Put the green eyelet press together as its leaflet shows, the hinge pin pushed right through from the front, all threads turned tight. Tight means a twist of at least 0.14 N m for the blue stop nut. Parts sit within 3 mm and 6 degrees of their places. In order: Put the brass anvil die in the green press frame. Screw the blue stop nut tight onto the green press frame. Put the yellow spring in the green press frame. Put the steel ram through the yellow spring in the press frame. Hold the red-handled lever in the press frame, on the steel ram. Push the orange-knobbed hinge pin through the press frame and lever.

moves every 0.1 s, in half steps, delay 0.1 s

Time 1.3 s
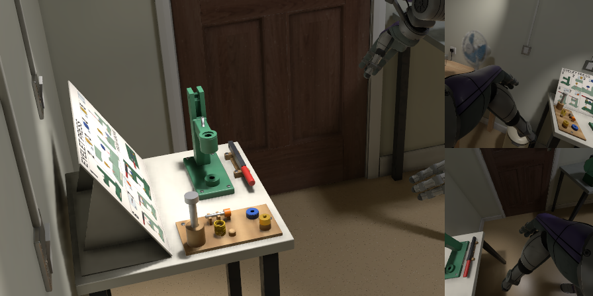C529 R571659613439578488512524596096t515488623i521606624m504606625r487607622e590586657 L583674519425557534558531575096t515512623i521394624m504394625r487393622e704676509

hold
B501499500
B503496501
B507491502
B511486503
B515481504
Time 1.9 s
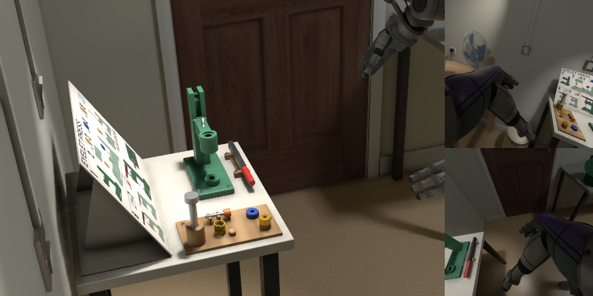C529 R569659613439578488511524596096t515488623i521606624m504606625r487607622e588586658 L582674520425557534558531576096t515512623i521394624m504394625r487393622e703676511

B518477504
B520474505
B523471506
B525468507
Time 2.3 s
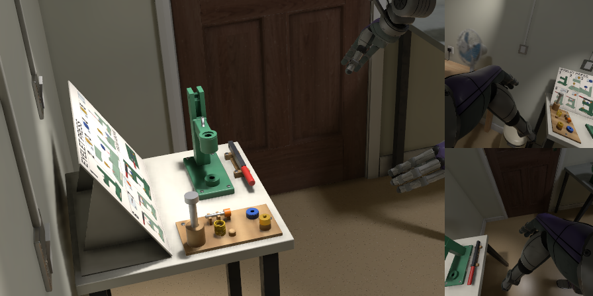C529 R561659619439578487510524596096t515488623i521606624m504606625r487607622e579586665 L575674526425557533557531576096t515512623i521394624m504394625r487393622e695676519

B527466507
B529464507
B530462508
B530462508
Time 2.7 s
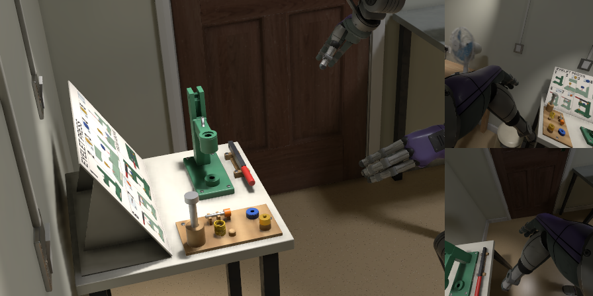C529 R546659630439578486508524597096t515488623i521606624m504606625r487607622e563586675 L561674537424557531555531577096t515512623i521394624m504394625r487393622e683676532

B530462508
B530462507
B528464507
B527465507
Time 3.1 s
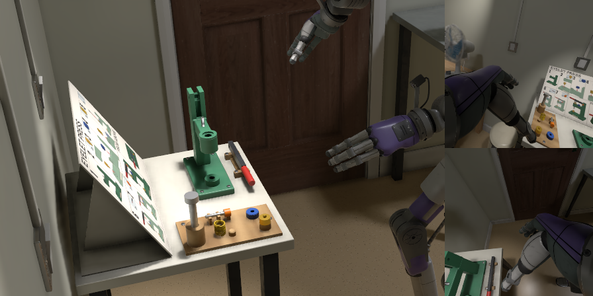C529 R529659641440578484506524597096t515488623i521606624m504606625r487607622e546586687 L547674549424557530554531579096t515512623i521394624m504394625r487393622e669676546

B525468507
B524470506
B522473506
B519476505
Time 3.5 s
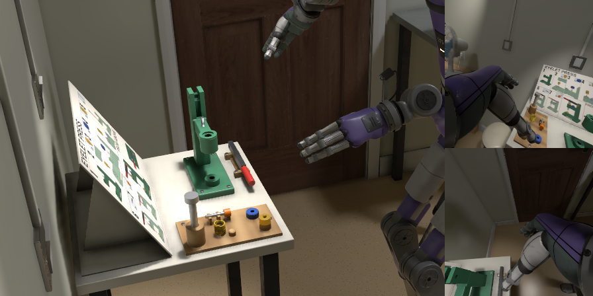C529 R515659651440578483504524597096t515488623i521606624m504606625r487607622e531586696 L534674558423557528552531580096t515512623i521394624m504394625r487393622e657676558

B515480504
B512485503
B508490502
B505494501
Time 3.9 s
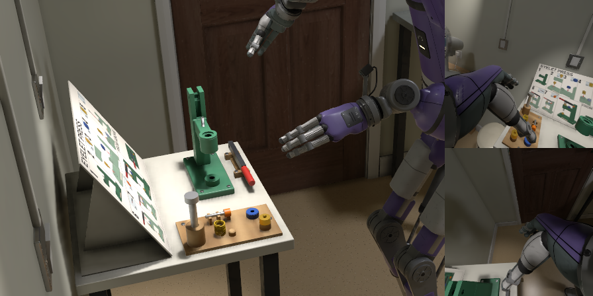C529 R506659656440578482503524597096t515488623i521606624m504606625r487607622e521586702 L526674564423557527551531580096t515512623i521394624m504394625r487393622e649676565

hold
hold
hold
hold
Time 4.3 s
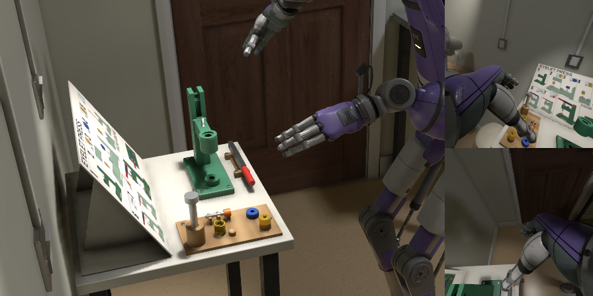C529 R504659657440578482503524597096t515488623i521606624m504606625r487607622e519586703 L525674565423557527551531580096t515512623i521394624m504394625r487393622e647676566

Li498500500m500513500r500505501
Li496500500m500539491r500528499
Li495500500m501557468r501560478
Lm502547453r502560452
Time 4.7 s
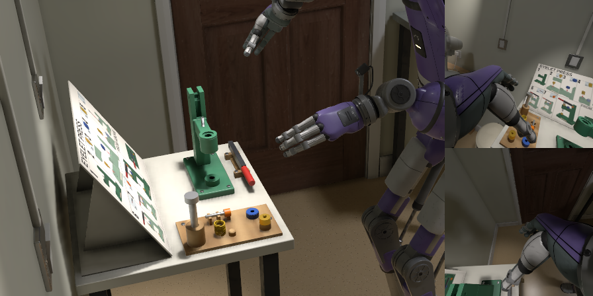C529 R504659657440578482503524597096t515488623i521606624m504606625r487607622e519586703 L525674565423557527551531580095t515512623i519394624m504409625r487401623e647676566

Li498500500m502524459r504536447
Lr502508469
Lr500501490
Lr500500496
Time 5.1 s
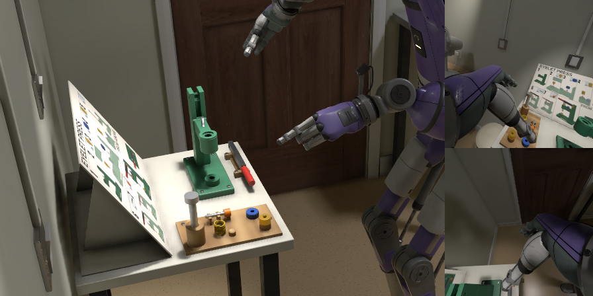C529 R504659657440578482503524597096t515488623i521606624m504606625r487607622e519586703 L525674565423557527551531580072t515512623i516395624m506456576r490460570e647676566

Lm500500499
R502502498496502500500
R505508492492506499500
R507512486484510499500
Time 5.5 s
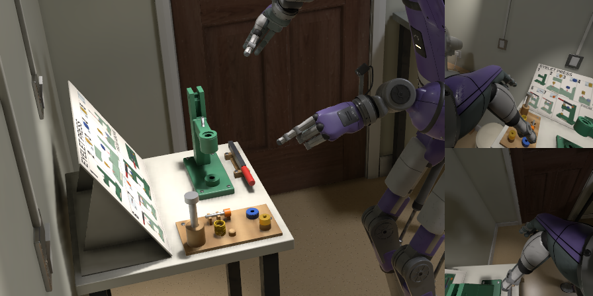C529 R505659657440578482503525597096t515488623i521606624m504606625r487607622e519586703 L525674565423557527551531580072t515512623i516395624m506456574r490460567e647676566

R509518481478514498500e493530512
R512522477470520496500e495538514
R516526473464528496500e495544516
R518526467458534495500e497550518
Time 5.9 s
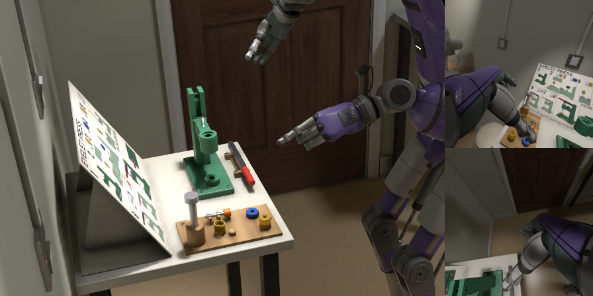C529 R507663653439576476514540591096t515488623i521606624m504606625r487607622e518591704 L525674565423557527551531581072t515512623i516395624m506456574r490460566e647677566

R520532465455540491500e496562522
R522530467451548489500e502566526
R522528469449556486500e508570531
R522526469447566482500e512570533
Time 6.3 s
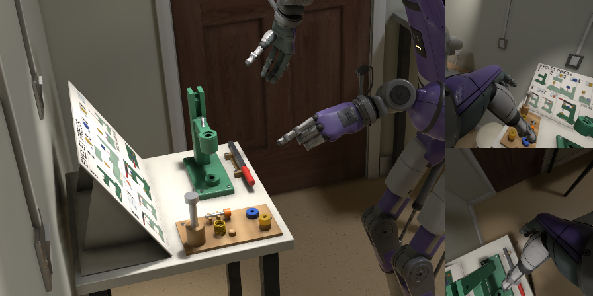C529 R511669645435571471540564565096t515488623i521606624m504606625r487607622e518603709 L525674565423557527551530581072t515512623i516395624m506456574r490460566e647677566

R520528473449572478500e516572535
R517526479450580474500e525578540
R511522485452586473500e533574544
R509522493454588469500e539570547
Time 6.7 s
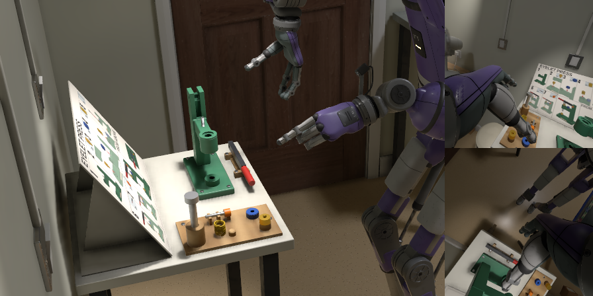C529 R514674640432570479569571516096t515488623i521606624m504606625r487607622e521619716 L525674565423557527551531580072t515512623i516395624m506456574r490460566e647676566

R504522498456594465500e547566549
R500520506460596463500e553558550
R495518514463598461500e557550550
R491518521465598459500e561544552
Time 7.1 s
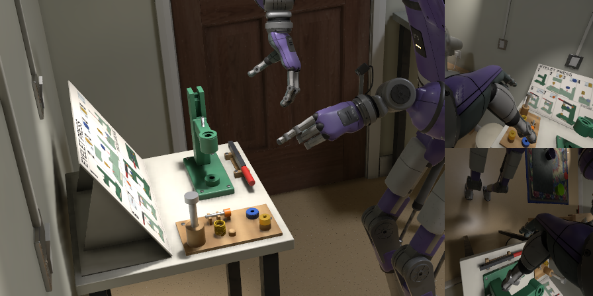C529 R516679640445584500566542438096t515488623i521606624m504606625r487607622e531633725 L525674565422557527551531580072t515512623i516395624m506456574r490460566e647676566

R486516529467600458500e565534553
R482514535471596460500e563522548
R477512541473592460500e563514546
R475508544472586464500e561506544
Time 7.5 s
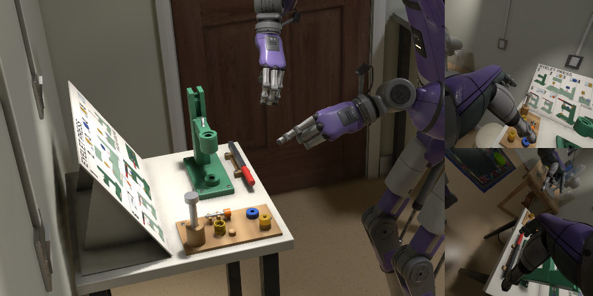C529 R515683645473596507520512403096t515488623i521606624m504606625r487607622e544640736 L525674565423557527551531580072t515512623i516395624m506456574r490460566e647676566

R475506548474584466500e559498542
R474504550476580466500e554492538
R473498548476574470500e548486533
R473496546478566474500e542482531
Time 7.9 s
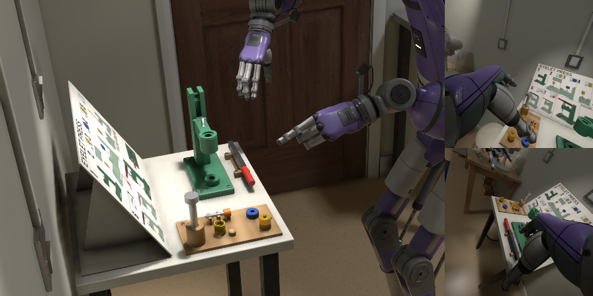C529 R510684656504600493452496412096t515488623i521606624m504606625r487607622e556640745 L525674565423557527551531580072t515512623i516395624m506456574r490460566e647676566

R473494544479558479500e536480527
R475492542481552481500e531478522
R477492539483548483500e527478520
R480490533483542487500e523478518
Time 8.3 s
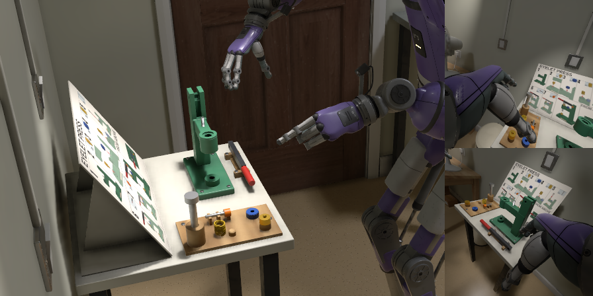C529 R505683664513596476421495439096t515488623i521606624m504606625r487607622e564636751 L525674565423557527551531580072t515512623i516395624m506456574r490460566e647676566

R482490527485534489500
R484490523489528491500
R487490517491522491500
R491494511492516493500
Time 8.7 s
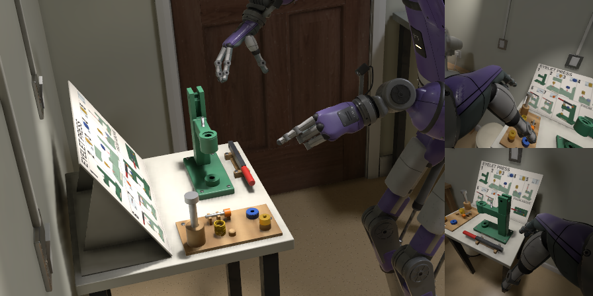C529 R501680670512591459406498467096t515488623i521606624m504606625r487607622e568631754 L525674565423557527551531580072t515512623i516395624m506456574r490460566e647676566

R493496510494512498500
hold
hold
R498498500500500500500
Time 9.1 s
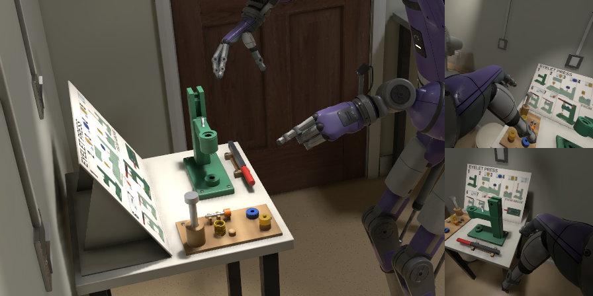C529 R499679672511588455403500476096t515488623i521606624m504606625r487607622e569630755 L525674565423557527551531580072t515512623i516395624m506456574r490460566e647676566

hold
R500500500
Rt500504501i500497501m500496500r500496500 L500502500t500496501i499503501
R498502498t500509501i500491501m500491500r500491500 L496506498502500498500t500491501i499509501
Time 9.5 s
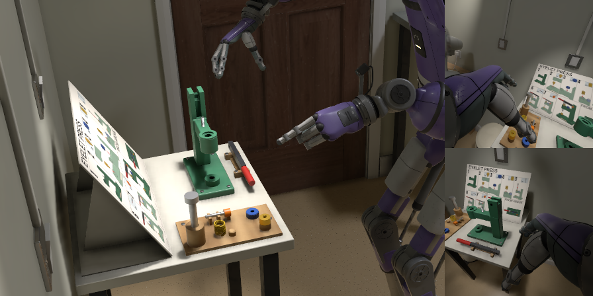C529 R499679672511588455403500476096t515488623i521606624m504606625r487607622e569630755 L525674565423557527551531580072t515512623i516395624m506456574r490460566e647676566

R496502496t500511501i500489501m500488500r500488500 L492512495502500496500t500489501i500511501
R496504496t500512500i500488500m500488500r500488500 L487522491505498492500t500487500i500512500
R494506494t500512500i500489500m500488500r500488500 L483532487507498490500t500488500i500512500
R493506491t500512500i500489500m500488500r500488500 L479540485509498487500t500487500i500513500
